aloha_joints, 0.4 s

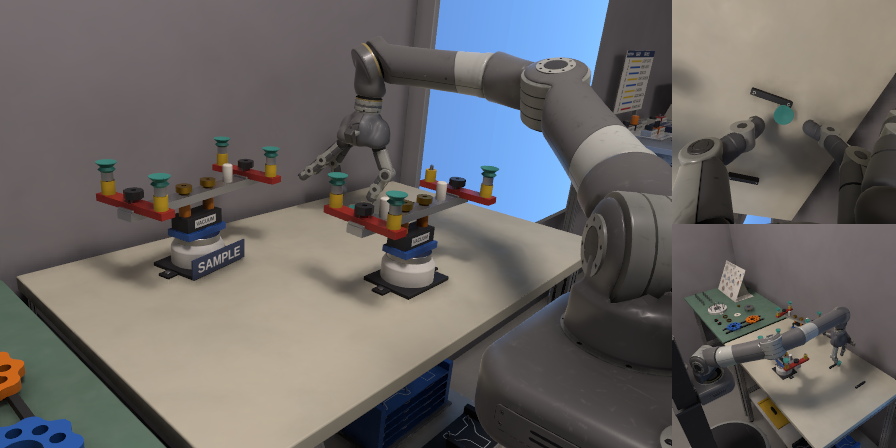R joints 53 71 78 59 -100 105 -48, 722 -274 73, 5 2 -100, 95 32 6, 48, tips 0 -37 176, 30 123 158, 0 35 178, -30 125 157. Torso joints 680. Base. Camera -74 634 428, 64 -68 -34, -71 -70 6
[0.925, 1.243, 1.367, 1.027, -1.749, 1.839, -0.833, 0.32, 0.000, -0.037, 0.176, 0.030, 0.123, 0.158, 0.000, 0.035, 0.178, -0.030, 0.125, 0.157, 0.680, 0.000, 0.000, 0.000]

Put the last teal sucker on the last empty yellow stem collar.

[0.931, 1.286, 1.349, 1.056, -1.746, 1.770, -0.795, 0.32, 0.000, -0.037, 0.176, 0.030, 0.126, 0.156, 0.000, 0.035, 0.178, -0.030, 0.124, 0.157, 0.680, 0.000, 0.000, 0.000]
